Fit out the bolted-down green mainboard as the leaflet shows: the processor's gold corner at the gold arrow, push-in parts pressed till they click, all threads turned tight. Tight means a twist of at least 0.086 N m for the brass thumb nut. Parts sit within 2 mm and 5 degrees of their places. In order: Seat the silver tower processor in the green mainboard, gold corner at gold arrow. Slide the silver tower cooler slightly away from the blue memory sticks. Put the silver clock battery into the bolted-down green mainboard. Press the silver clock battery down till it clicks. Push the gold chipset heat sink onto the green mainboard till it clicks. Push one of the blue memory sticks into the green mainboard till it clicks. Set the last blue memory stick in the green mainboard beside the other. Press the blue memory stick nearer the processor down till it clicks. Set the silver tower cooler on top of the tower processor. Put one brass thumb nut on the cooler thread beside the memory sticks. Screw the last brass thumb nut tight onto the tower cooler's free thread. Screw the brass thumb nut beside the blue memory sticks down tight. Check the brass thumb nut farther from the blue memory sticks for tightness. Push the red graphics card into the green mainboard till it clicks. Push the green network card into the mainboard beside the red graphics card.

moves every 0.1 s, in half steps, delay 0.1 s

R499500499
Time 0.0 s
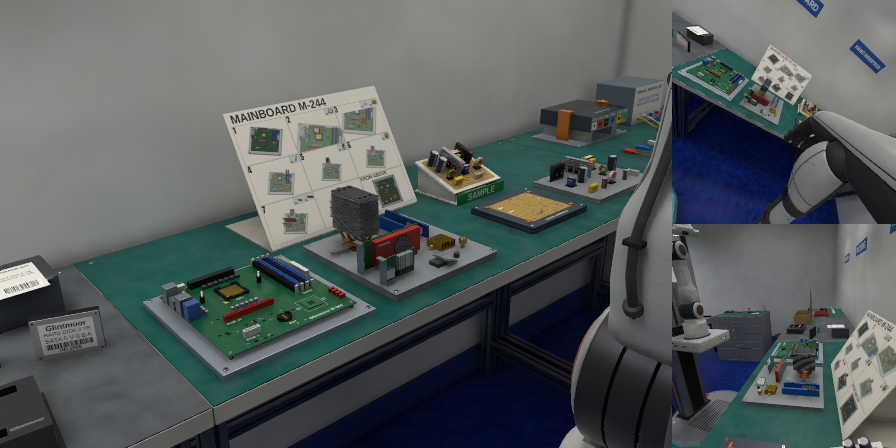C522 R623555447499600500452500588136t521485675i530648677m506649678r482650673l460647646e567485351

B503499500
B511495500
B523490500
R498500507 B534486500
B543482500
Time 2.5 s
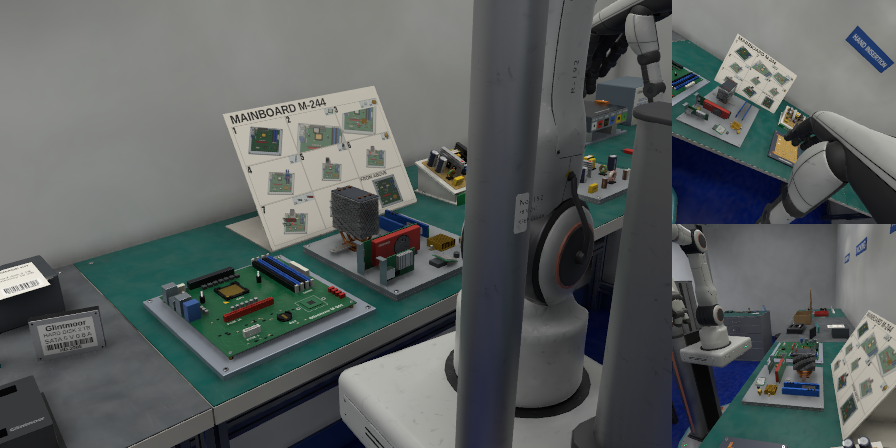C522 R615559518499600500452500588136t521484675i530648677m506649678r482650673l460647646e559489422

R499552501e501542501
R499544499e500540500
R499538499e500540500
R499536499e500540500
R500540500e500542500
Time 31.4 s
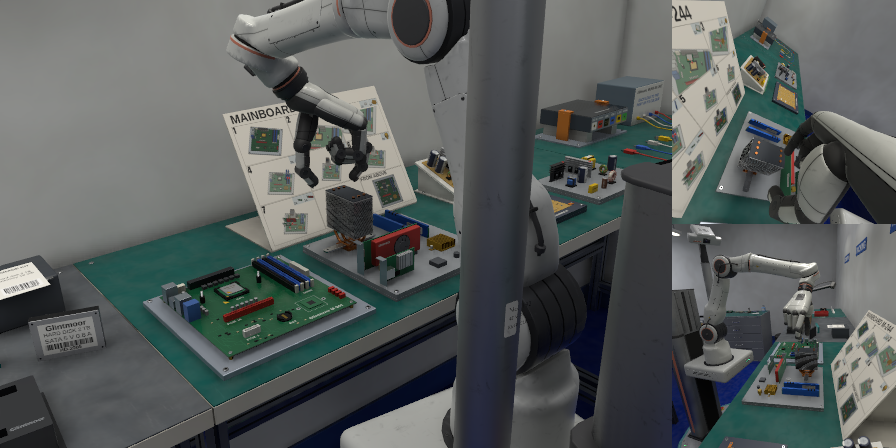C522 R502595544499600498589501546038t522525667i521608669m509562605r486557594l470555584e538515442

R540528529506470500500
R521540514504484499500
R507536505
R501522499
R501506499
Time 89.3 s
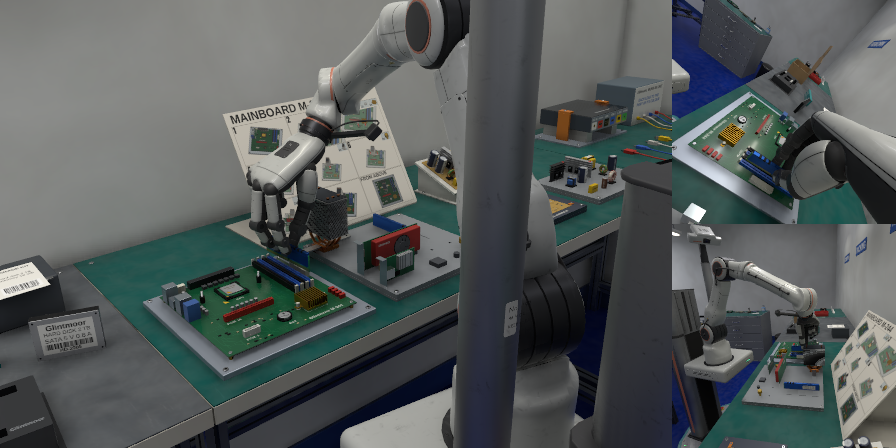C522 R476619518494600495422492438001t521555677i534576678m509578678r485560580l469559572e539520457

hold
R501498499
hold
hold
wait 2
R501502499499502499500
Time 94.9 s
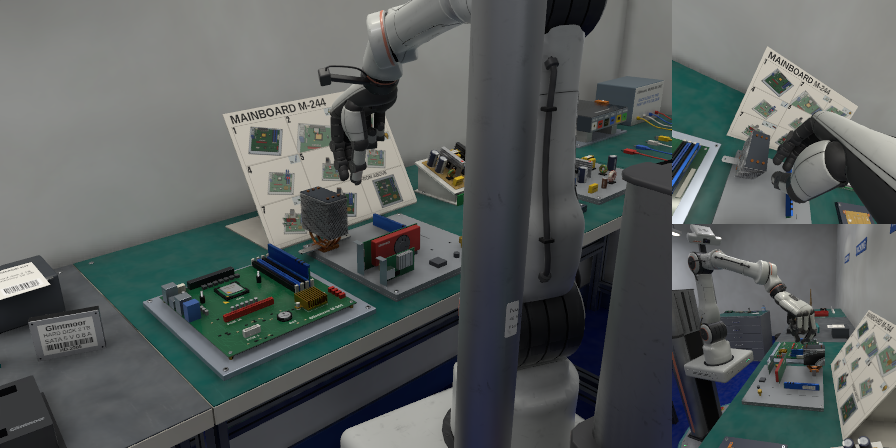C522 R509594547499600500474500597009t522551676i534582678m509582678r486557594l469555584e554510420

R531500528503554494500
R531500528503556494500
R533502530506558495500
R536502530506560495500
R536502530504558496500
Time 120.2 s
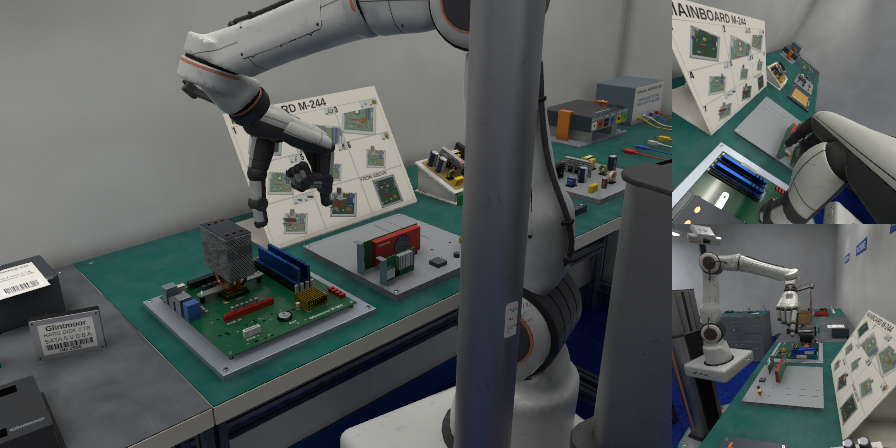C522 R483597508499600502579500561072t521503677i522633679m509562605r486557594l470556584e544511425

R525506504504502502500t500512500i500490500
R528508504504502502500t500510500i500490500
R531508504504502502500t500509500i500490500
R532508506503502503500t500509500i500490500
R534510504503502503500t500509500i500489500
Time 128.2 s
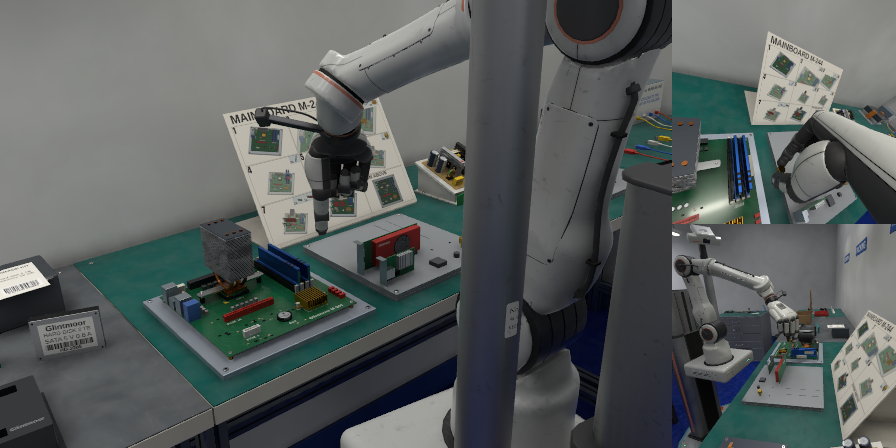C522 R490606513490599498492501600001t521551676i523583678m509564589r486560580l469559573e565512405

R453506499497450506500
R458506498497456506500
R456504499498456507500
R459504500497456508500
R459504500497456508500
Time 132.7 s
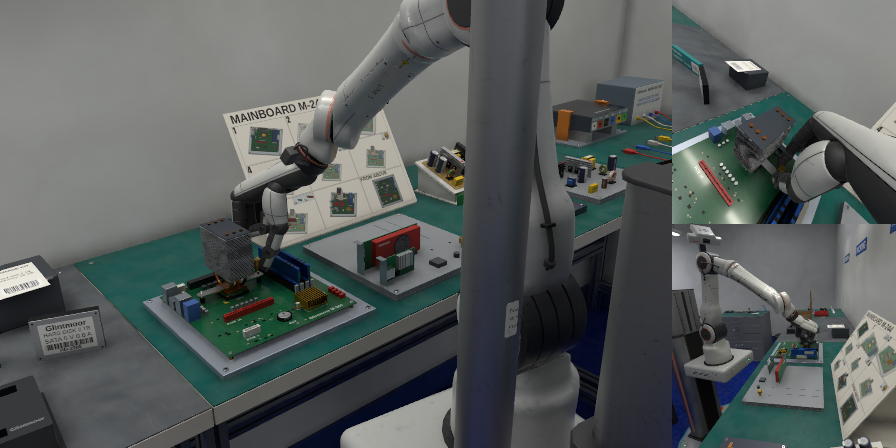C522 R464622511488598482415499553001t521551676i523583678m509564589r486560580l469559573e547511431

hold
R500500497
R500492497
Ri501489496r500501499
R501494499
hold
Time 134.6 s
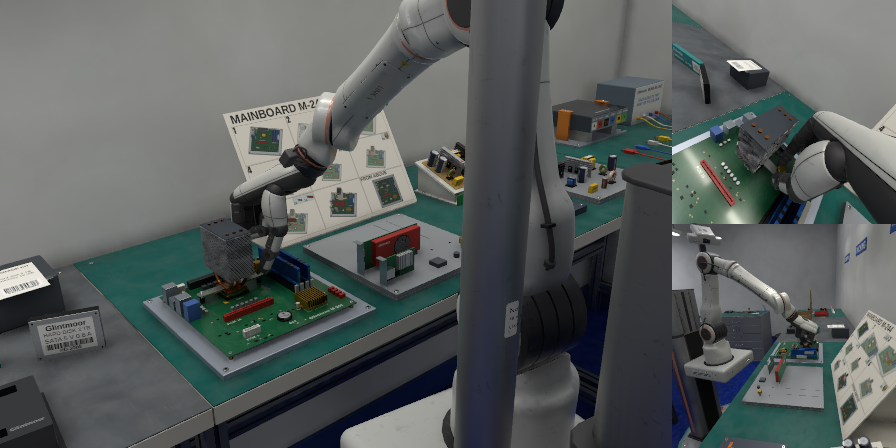C522 R463623511488598482418500558001t521550677i523582677m509564589r486561580l469559573e548511429

R504502499501544499500
R504502499500536500500
R503500497500534500500
R503500497501532499500
R501502499501528499500t500511497i502490497
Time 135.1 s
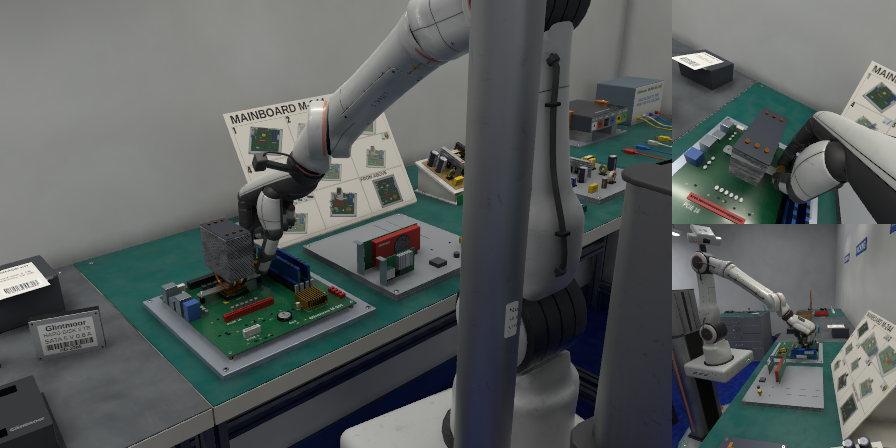C522 R464623511482598488444500583001t521551676i523582677m509564589r486561580l469559573e552510422

R501502499501524499500
R501500499501522499500
R501502499500522500500
R501500499500522500500
R503494500501514499500
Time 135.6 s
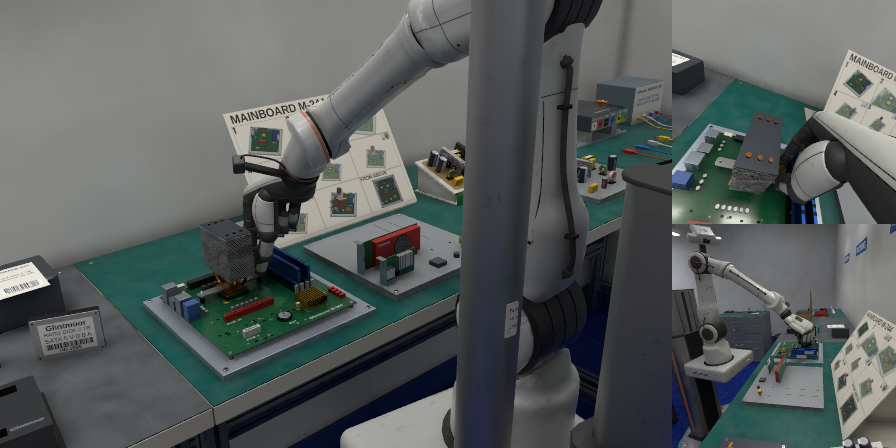C522 R464623510480598492463500593001t520551676i523582678m509564589r486561580l469559573e553510420

R503492500
R503492500
hold
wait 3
R501498499
hold
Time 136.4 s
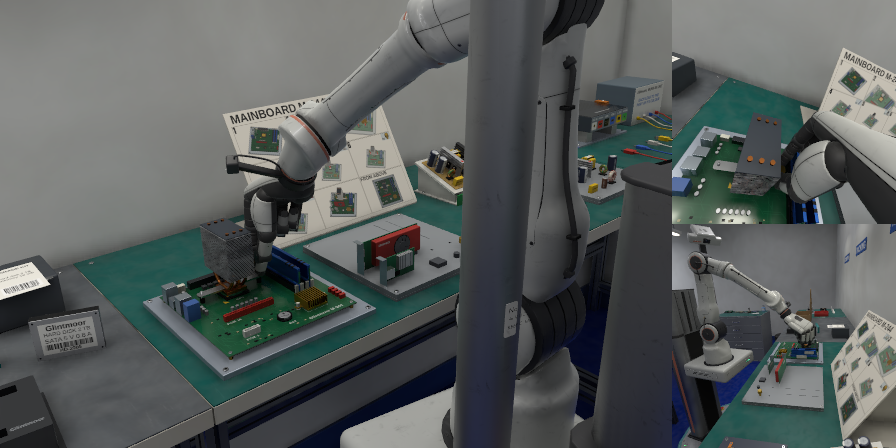C522 R464623510481598493465500594001t520551676i523582678m509564589r486561580l469559573e553510419

hold
R503498500t503510497
R501498499
hold
hold
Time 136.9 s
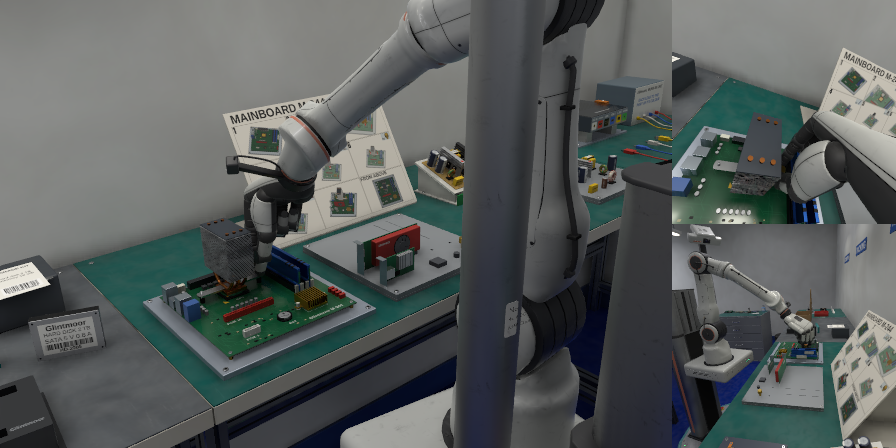C522 R464623510481598493465500594001t520551676i523583678m509564589r486561579l469560572e553510419

hold
Rt503509497i501490497l500501500
Rt501504499i500496499l500501500
Rt500499500i500501500l500499500
Rt500499500l500499500
Rt500498500i500501500
Rt500498500i500502500l501500500
Rt500497500i499503500
Ri500503500
Rt501497500i500501500m500500503r500499502l500499502
Ri499500500m500498510r500497509l501497508
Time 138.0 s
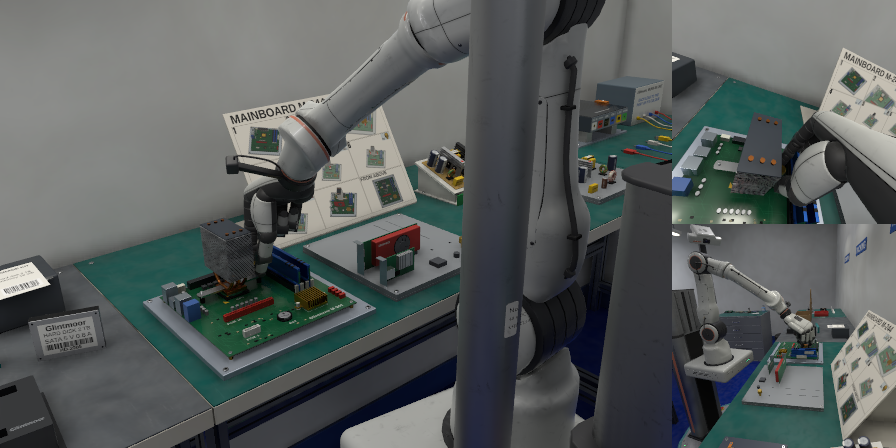C522 R464623510481598493465500594008t520546676i523588678m509564590r486561580l469559573e553510419

Ri499500500m500499507r500499507l500499506
R501484501m500497507r500499504l501499503
R503464503t501500500m499498506r500500503l501500502
R515448505l501500502
R534448510r500500503l500500502
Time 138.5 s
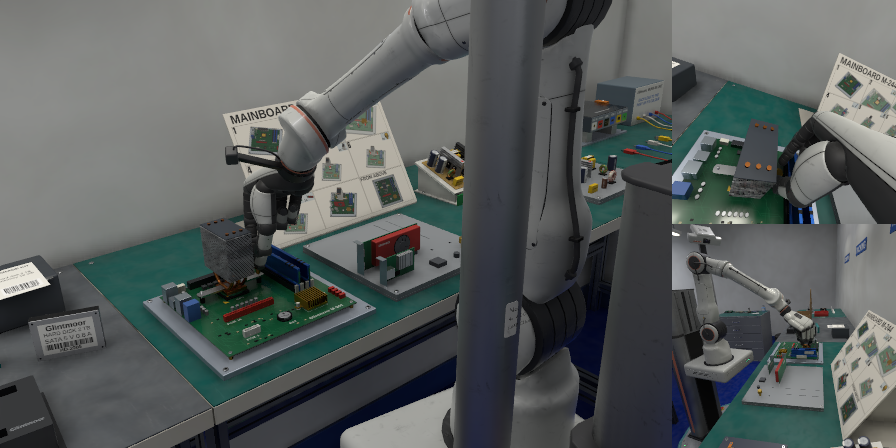C522 R465616511481598493465500594007t521545676i522588678m509560602r486558589l469556580e556510416

R556464519m500501502r500500503l500500502
R577486525m500501502l500500502
R582500528m500501502r499500503l501500502
R575504526m500501502r500499502l501500502
R559516520
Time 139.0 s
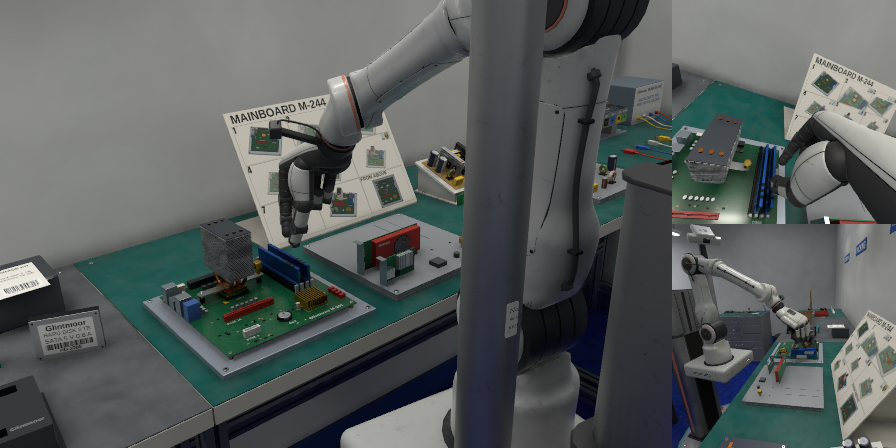C522 R483612517480598493465500594008t521545676i522588678m509561605r486558593l470556583e559511410

R535530511m500501501r500499501l500499501
R518528505
R507512502
hold
Rl501500500
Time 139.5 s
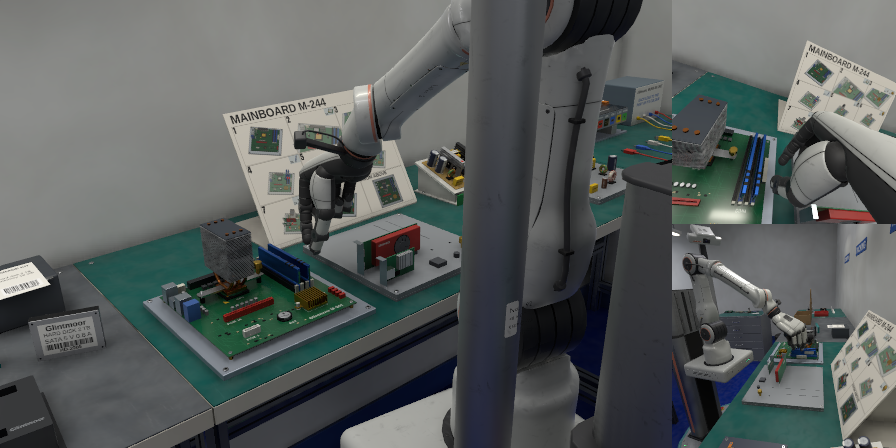C522 R488617519480598493465500594008t521545676i522588678m509562606r486557594l469555584e558510411

hold
Rt500497501i499505501
Rt499482503i498522503
Rt499461503i498543502
Rt500451499i499550497
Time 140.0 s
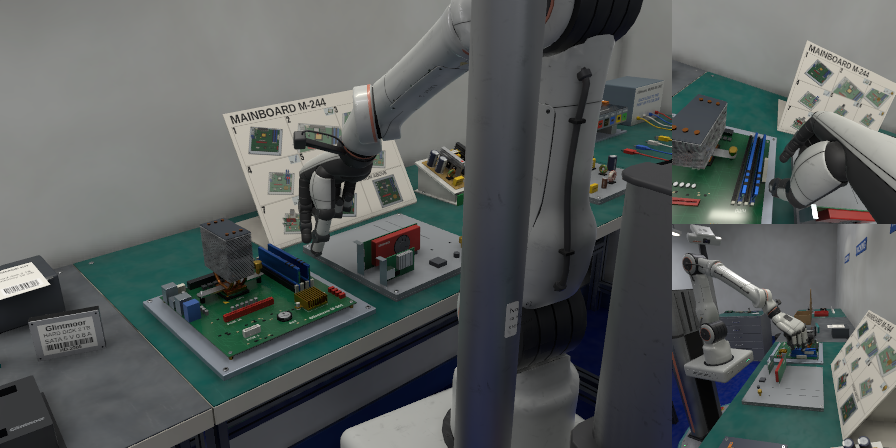C522 R488617519481598493465500594040t520526680i520612682m509562606r486557594l470555584e558510411

Rt501458495i501536494
hold
hold
hold
hold
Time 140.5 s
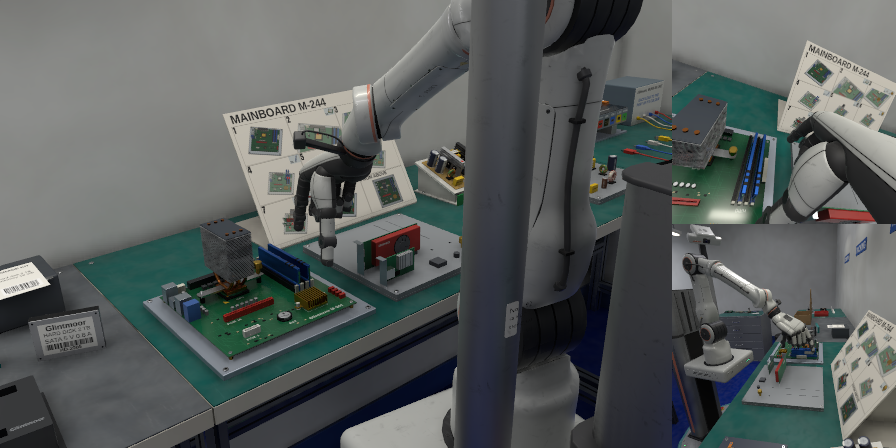C522 R488617519481598493465500594100t521484675i521648676m509562606r486557594l470555584e558510411

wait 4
R503488500t500511502i500487502
R510476502t500517502i500482502
R522474507t500516501i500483501
R535480511t500511500i500486501
R546488515t500511500i500486501
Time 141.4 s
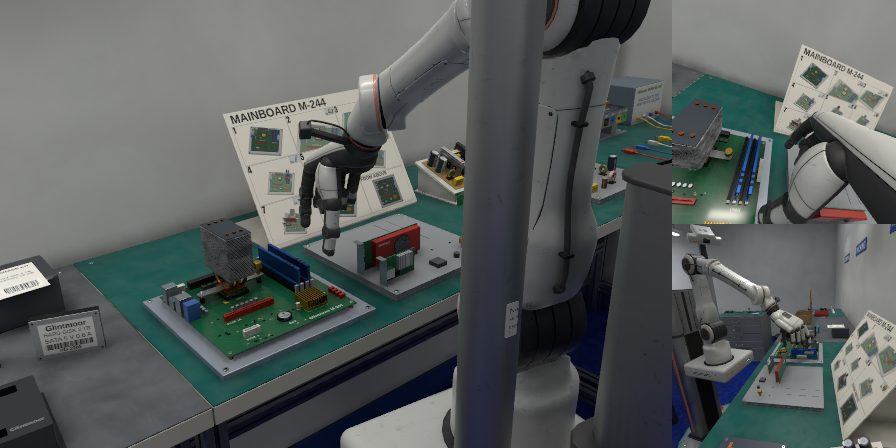C522 R492612521481598493465499594070t522503677i521627678m509562606r486557594l470555584e559511408

R554496518t500513500i500487500
R556500519500502500500t500512500i500490498
R559500520t500510500i500490488
R559498520t500508495i502488479
R559498520t500509488i502490482
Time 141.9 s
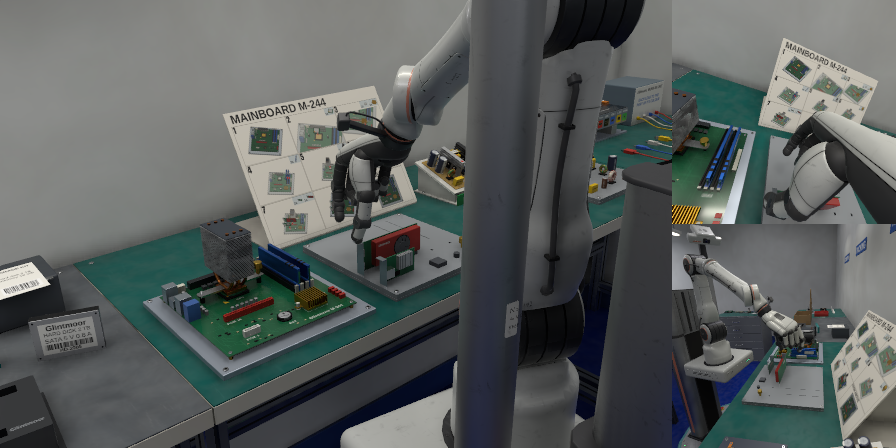C522 R507611526480598493466499594041t522520676i522604666m509562606r486557594l470555584e557511407

R559500520t501509484i502490491
R559500520t500504490i501490498
R559498520499502499500t501505489i501495500
R559498520t502509493i501495500
R559498520t502511495i501496500
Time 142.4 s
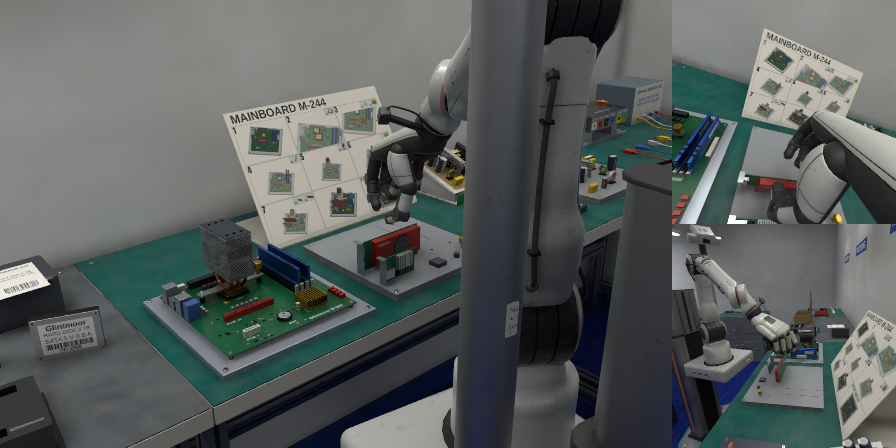C522 R523611532480598493466500594023t523533656i525593657m509562606r486557594l470555584e554510411

R556498519t501509499i500496500
R556500519t500506500
R559500520t500502500
R559498520t500501500
R557498518500502500500t500498500
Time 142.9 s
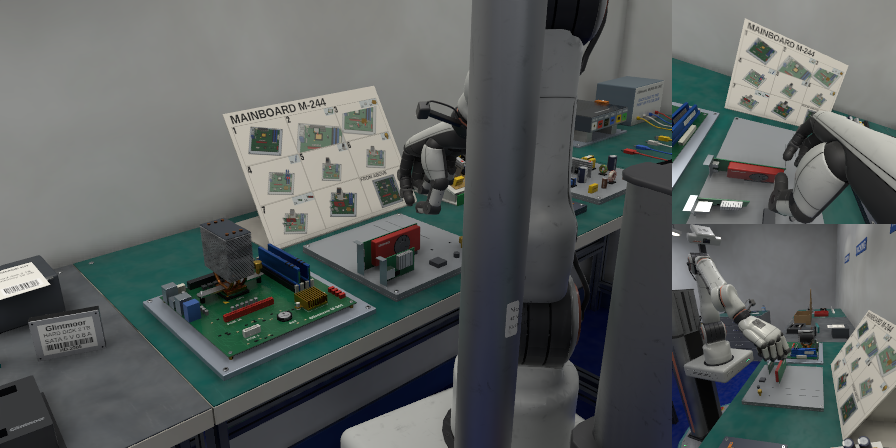C522 R539611537480598493466500594012t524542655i525589657m509562606r486557594l470555584e554510418

R557498518t500501499i500497499m500500499r500500499l500500499
R557500518t500502500i500499500m499500500r500500499l500500501
R554506518t500503500m500500501r500500501l500500501
R552514518i500501500m500500501r500500501
R545526516
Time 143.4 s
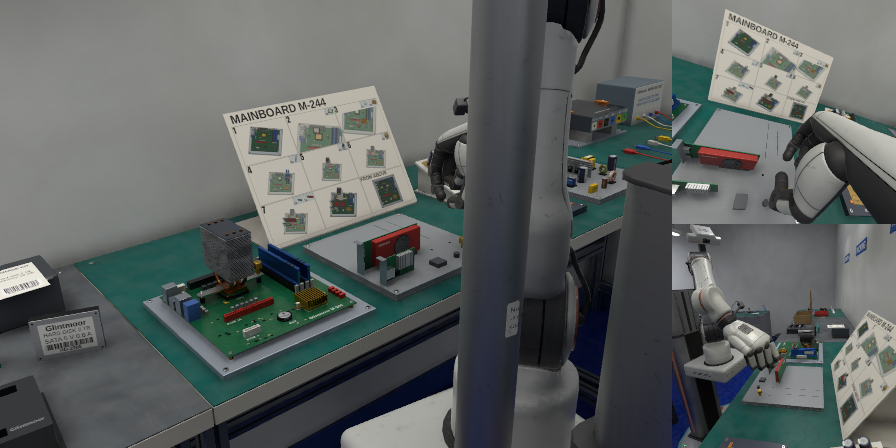C522 R554612543479598493467500594010t524544655i525589657m509561606r486557594l470555585e557510426

R535532511501502499500
R524538505l501500499
R514538503
R507534502
R503530500
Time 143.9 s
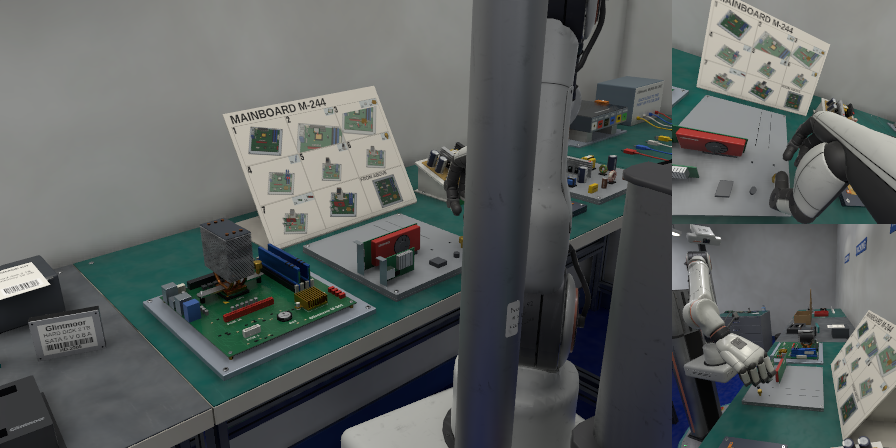C522 R560622545480598494468499595010t524544655i525589657m509561606r486557594l470555585e560511433

R501524499
R500518497
R499508499
R499502499
hold
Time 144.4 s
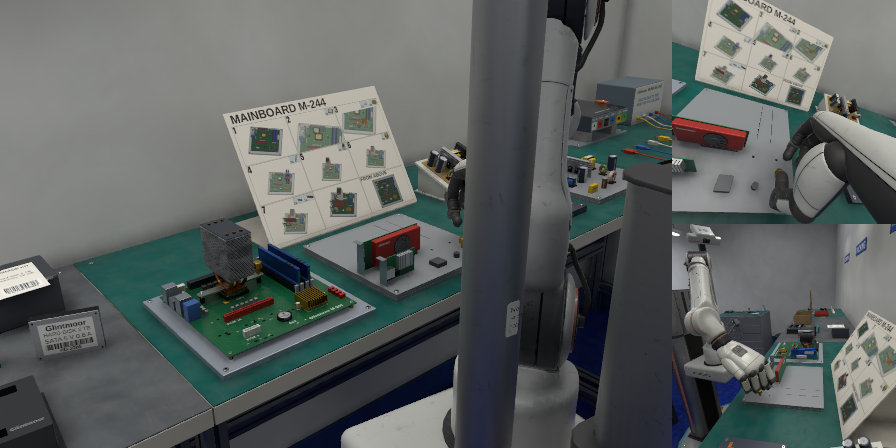C522 R560626545480598494468499595010t524544655i525589657m509561606r486557594l470555584e560512435

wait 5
R499498499
hold
hold
hold
R501514499
R501528499
R501532499
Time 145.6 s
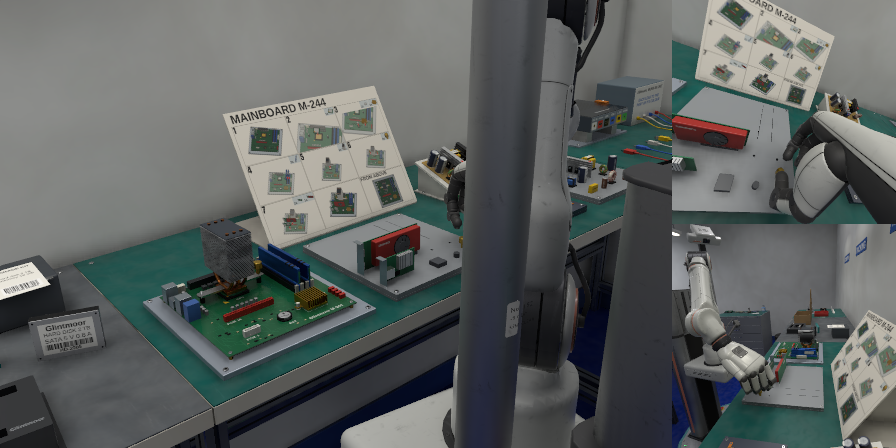C522 R560629545480598494468499595010t524544655i525589657m509561606r486557594l470555584e561512437

R501524499
R500516500500500500500
R500510500
hold
hold
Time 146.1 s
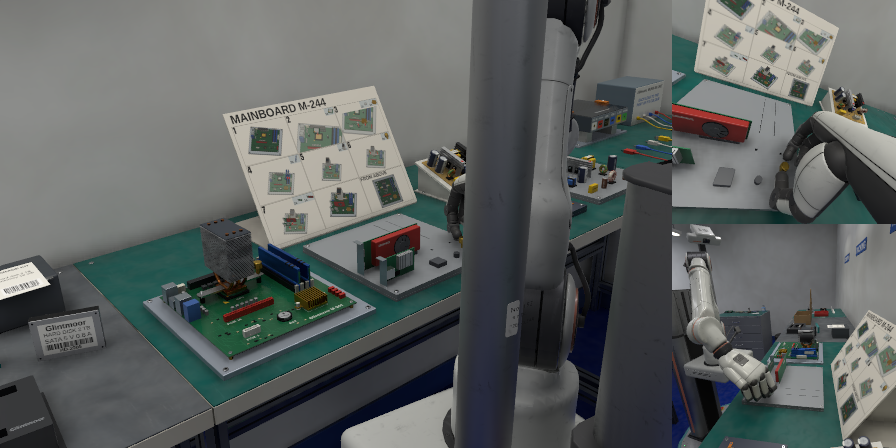C522 R561634545480598494468500595010t524544655i525589657m509561606r486557594l470555584e562513439

hold
Rt500505500i500495500
hold
Ri500495500
Rt500503500i501495500
Ri501495500
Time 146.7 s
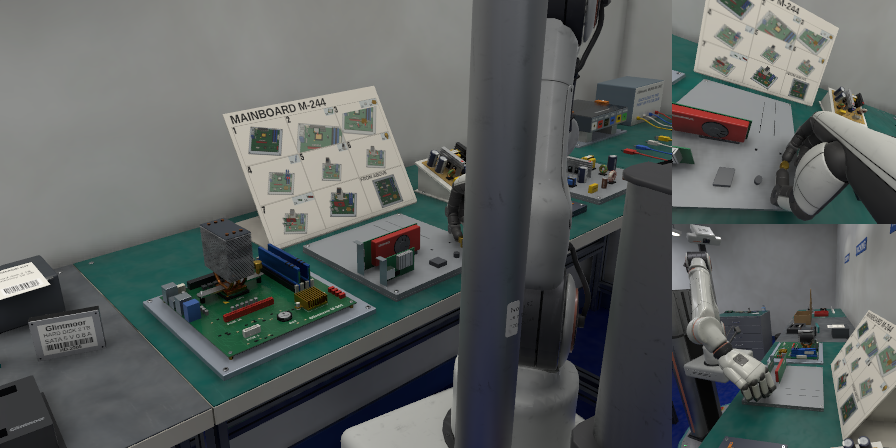C522 R561633545480598494468500595002t524549655i525584657m509561606r486557594l470555584e562513439

Rt500498499i500499499
R499500499t501501498i500498498m500500498r500500498l500500499
Rt501504497i501496497m500499495r500500496l500500496
Rt501506497i501495497r500500496l501500496
Rt501505498m500500495r500500496l501501496
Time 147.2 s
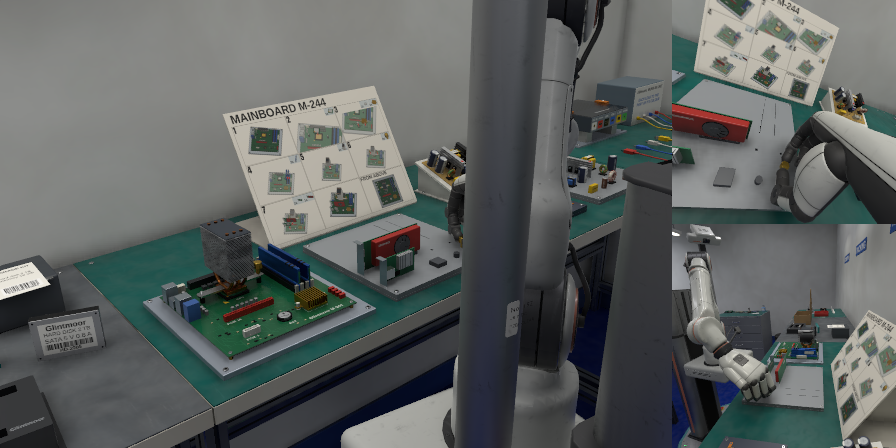C522 R560634545480598494468500595000t525550653i526582656m509561601r486557591l470556581e562513439

Rt501506498i501494498m500500495r500500496l501501496
Rr500500496
Rm500500496r500501496l500501497
Rm500500496r500501496l500501497
hold
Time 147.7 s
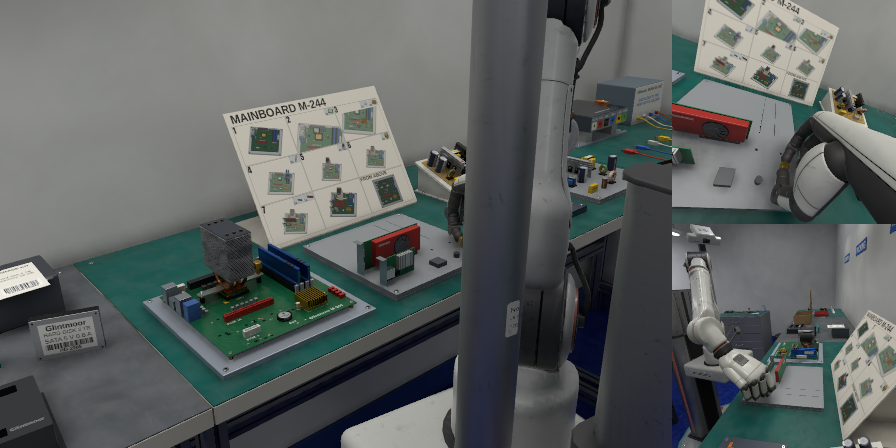C522 R560634545480598494468500595000t525550654i526581656m509561594r486557584l470557576e562513439

R499484499m500501496r499501496l500501497
R497458497500502500500
R486434494499508499500
R467420484499518496500m500502498r500502499l500501499
R453432478497526494500
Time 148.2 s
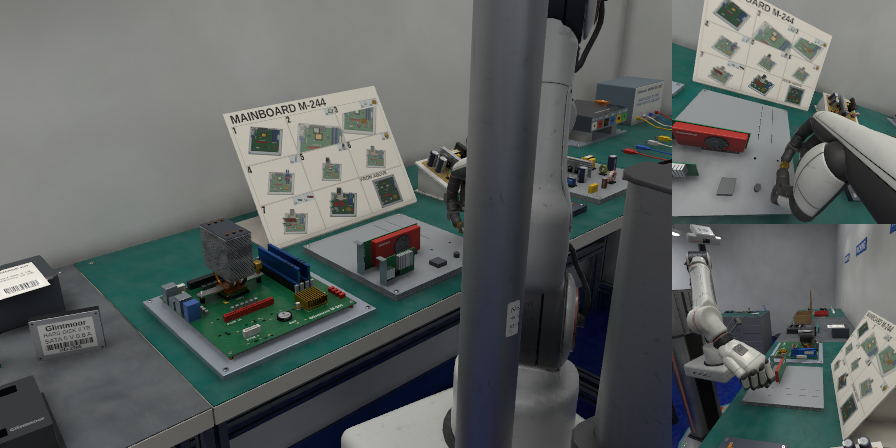C522 R557621544481598494475500597001t525550654i526581656m509563590r486559581l469559573e557511429

R451458477497528494500
R454480480496526496500t501506498r499502499
R456486481496524496500
R456484481499524496500
R457486483500524497500
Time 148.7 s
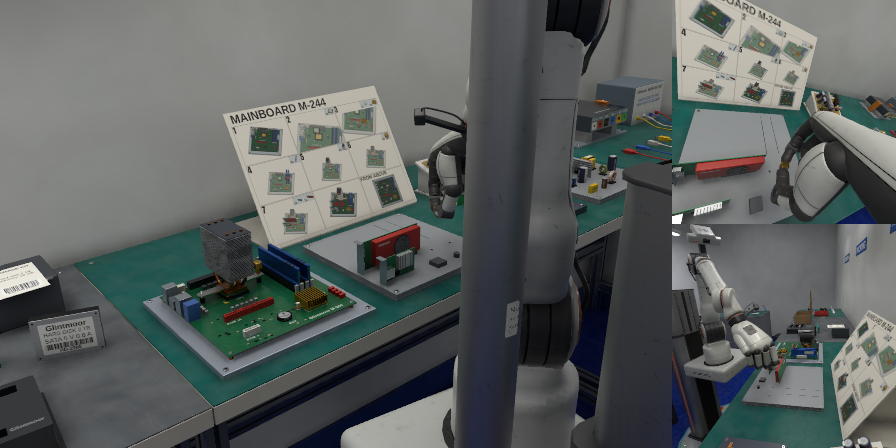C522 R545614538484599497500503600001t525550654i526581656m509564589r485561580l469559572e554510412

R457490483497524497500
R460492483497522497500
R460490483497524497500
R456490481497526497500
R453490481499526496500
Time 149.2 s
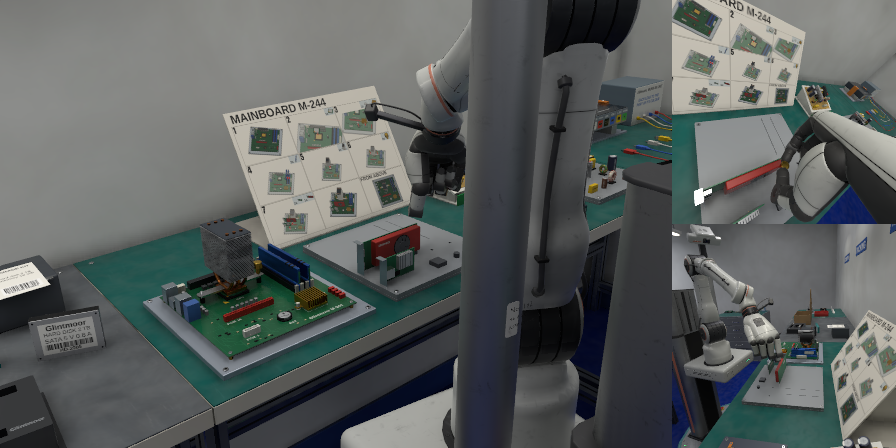C522 R533612533487599498523505597001t525550654i526581656m509564589r485561580l469559572e557511405

R449488479500528497500
R450488478500530497500
R442488475499536496500
R426486470499544496500
R414482465499550496500
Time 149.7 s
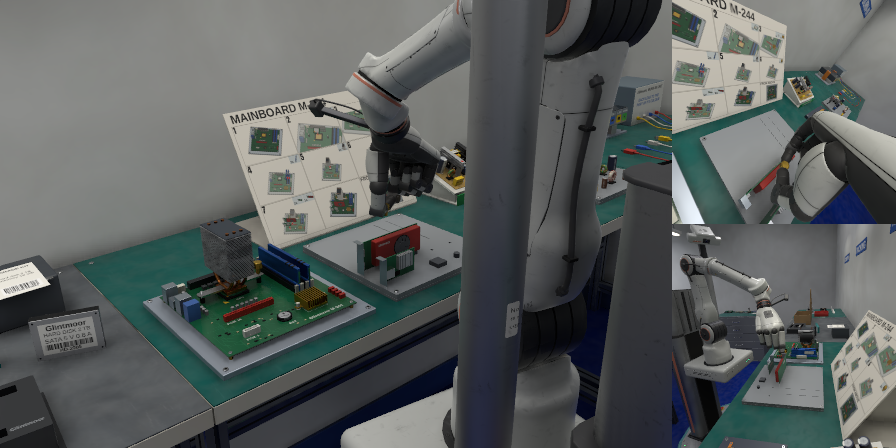C522 R517608526491600504554502584001t525550654i526582656m509564589r485561580l469559572e560511409

R408482462499552496500
R403482459499556496500
R400484456497558497500
R399484457499558499500
R401484457499556499500
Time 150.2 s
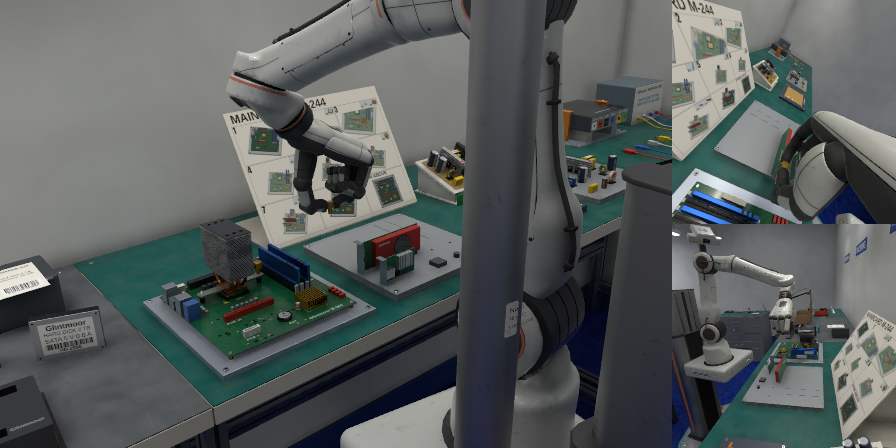C522 R492602515498599510589497546001t525550654i526582656m509564589r485561580l469559572e543511427

R400484456500556500500
R401484457501558501500
R404484458503556503500
R403484456505556506500
R404484455508556509500
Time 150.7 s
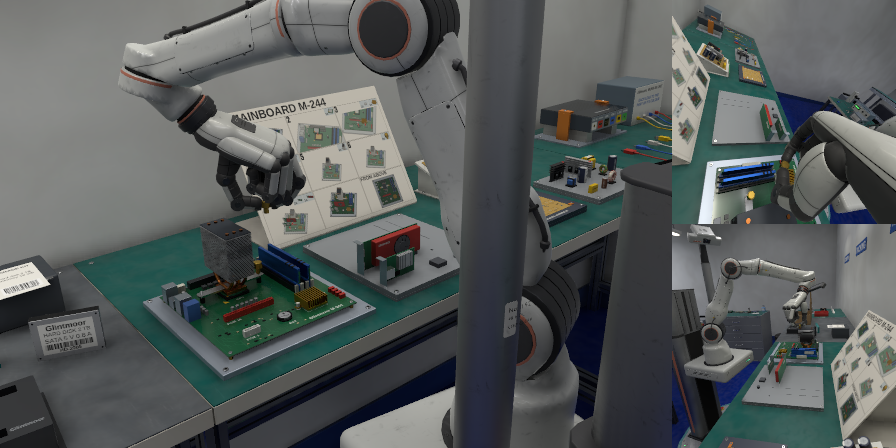C522 R465597503504599515600496494001t525550654i526582656m509564589r485561580l469559572e518521439

R403488453509556513500
R410502458508552514500
R422534465504546510500
R443566476501534504500
R468590489497520500500
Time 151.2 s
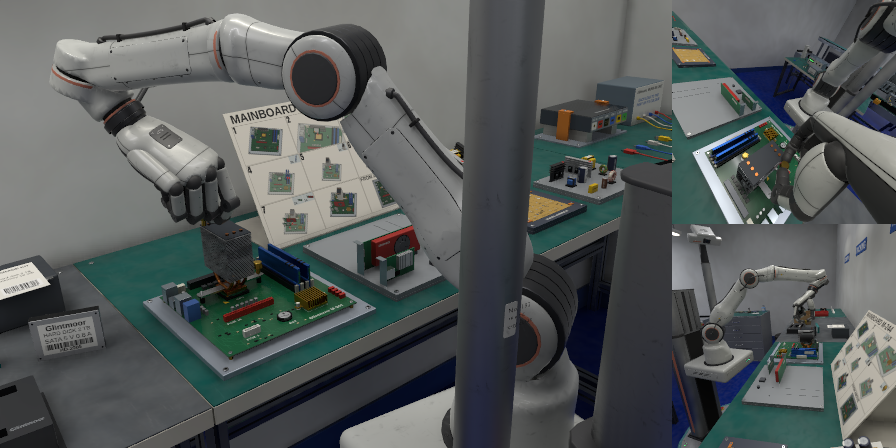C522 R443603493507597522587505451001t525550654i526581656m509564589r485561580l469559572e500534445

R490594498494506497500
R500584503493502498500
R501572501494500500500
R503552500
R504536499
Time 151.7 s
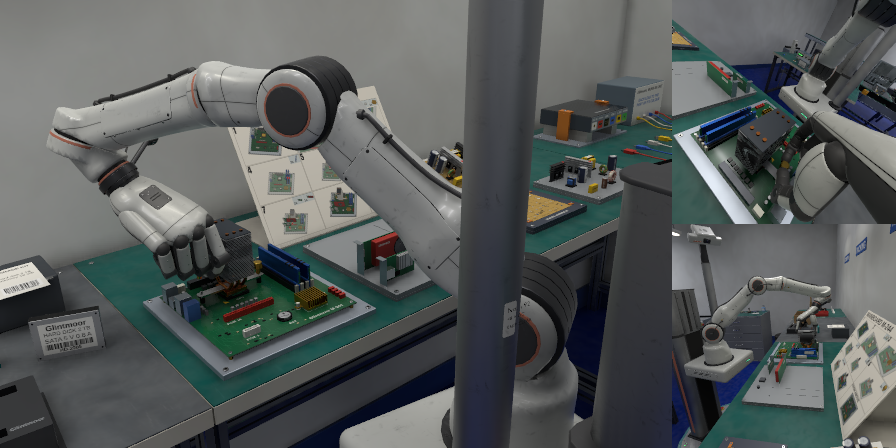C522 R442624493512598518585500447001t525550654i526582656m509564589r485561580l469559572e494541449

R503516500
R503502500499500501500
hold
hold
R501498499
hold
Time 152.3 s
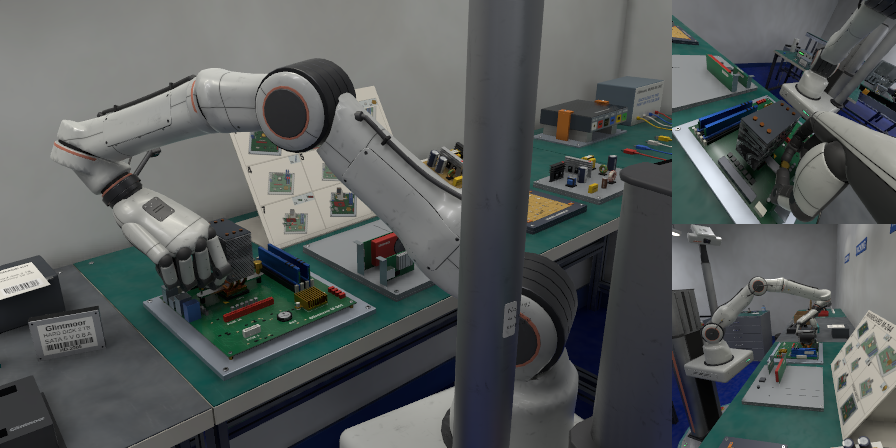C522 R442626493511598518585500447001t525550654i526582656m509564589r485561580l469559572e494542449

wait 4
R506498500t501505499
hold
hold
hold
R501502499
R501506499
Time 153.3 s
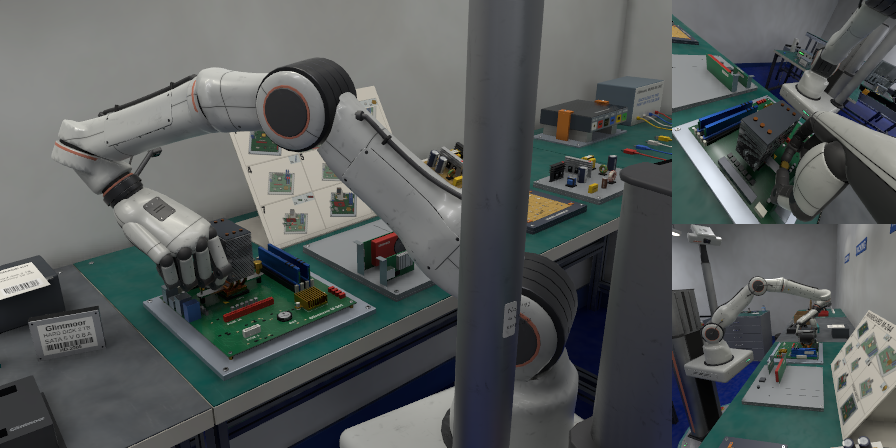C522 R442626493511598518585500447001t525550654i526581656m509564589r485561580l469559572e494542449

R504510499
R504508499
R503504500
hold
hold
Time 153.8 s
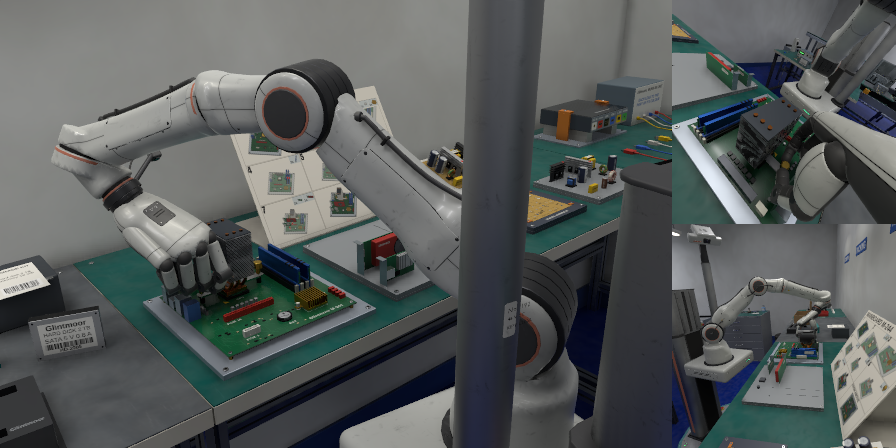C522 R442628492511598518585500448001t525550654i526581656m509564589r485561580l469559572e493542449

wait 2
R503502500499524501500
R501502501500548500500
R501504501500558500500
R501502501499558501500
R503502503499560501500
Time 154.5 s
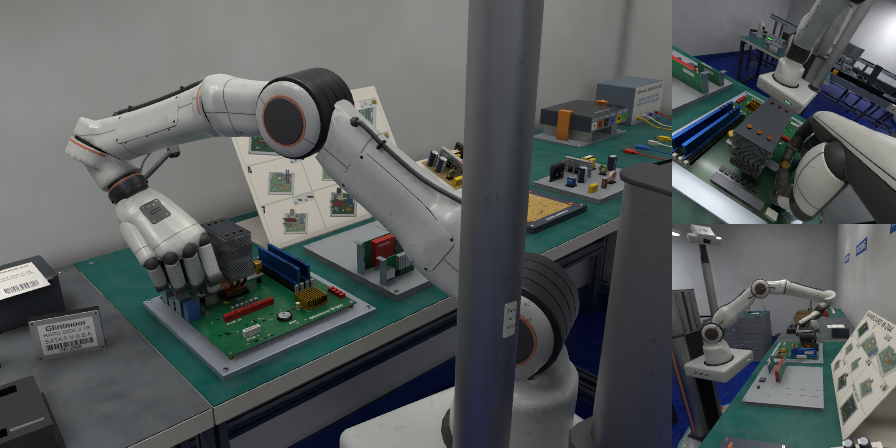C522 R442628492517598512559500419001t525550654i526581656m509564589r485561580l469559572e493546456

R503502503499558501500
R503496500500536503500
R503492500
hold
hold
